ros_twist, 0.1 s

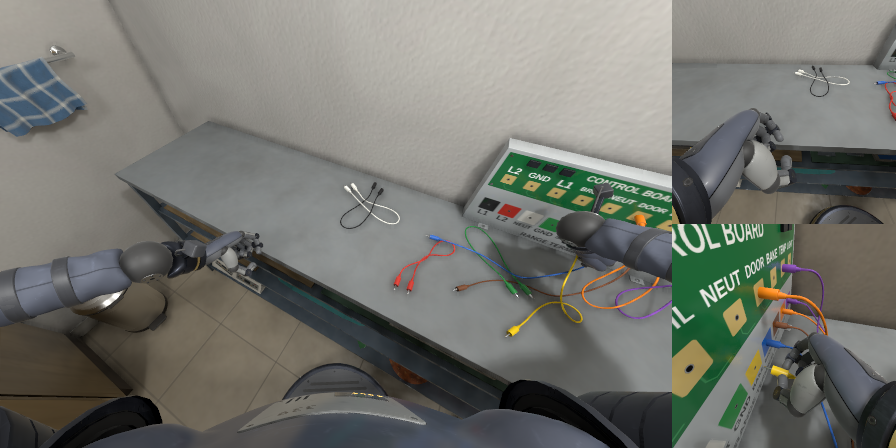R 433 -664 77, 49 -31 -82, -54 -84 0, 2, tips 18 35 107, 18 57 109, 7 46 61, -10 44 55, -22 43 50. L 411 182 90, -10 -57 -82, -98 18 0, 13, tips 17 -27 107, 17 -67 107, 7 -44 74, -10 -40 66, -22 -39 60. Base. Head -2 52. Camera 125 -3 595, 62 -2 -79, -3 -100 0

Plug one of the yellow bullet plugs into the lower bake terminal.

right_twist: {linear: {x: 0.000, y: 0.000, z: 0.000}, angular: {x: 0.00, y: 0.00, z: 0.00}}
right_gripper: {position: 0.000}
right_thumb: {thumb_x: 0.000, thumb_y: -0.010, thumb_z: 0.005}
right_index: {index_x: 0.000, index_y: 0.000, index_z: 0.000}
right_middle: {middle_x: 0.000, middle_y: 0.000, middle_z: 0.000}
right_ring: {ring_x: 0.000, ring_y: 0.000, ring_z: 0.000}
right_little: {little_x: 0.000, little_y: 0.000, little_z: 0.000}
left_twist: {linear: {x: 0.000, y: 0.000, z: 0.000}, angular: {x: 0.00, y: 0.00, z: 0.00}}
left_gripper: {position: 0.013}
left_thumb: {thumb_x: 0.000, thumb_y: 0.000, thumb_z: 0.000}
left_index: {index_x: 0.000, index_y: 0.000, index_z: 0.000}
left_middle: {middle_x: 0.000, middle_y: 0.000, middle_z: 0.000}
left_ring: {ring_x: 0.000, ring_y: 0.000, ring_z: 0.000}
left_little: {little_x: 0.000, little_y: 0.000, little_z: 0.000}
cmd_vel: {linear: {x: 0.000, y: 0.000}, angular: {z: 0.00}}
head: {pan: 0.00, tilt: 0.00}
